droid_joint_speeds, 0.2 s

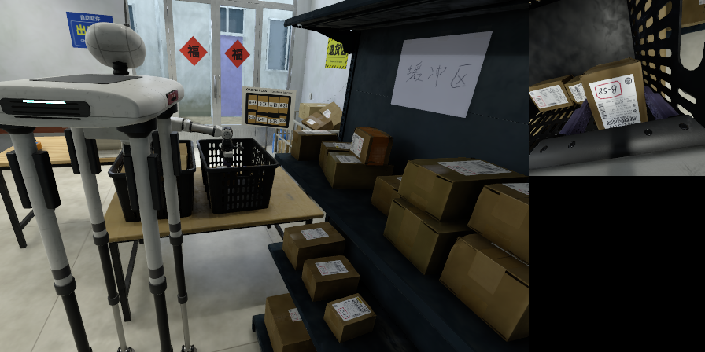R joints -6 96 98 96 85 81 -13, 643 -353 281, 0 0 -100, -97 -24 0, 87. Torso joints 680. Base. Camera -913 -431 901, 92 -9 -39, -7 -100 5

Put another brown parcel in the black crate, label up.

[0.03, -0.13, 0.14, -0.02, 0.13, -0.13, -0.01, 0.30, 0.000, 0.000, 0.000, 0.00]
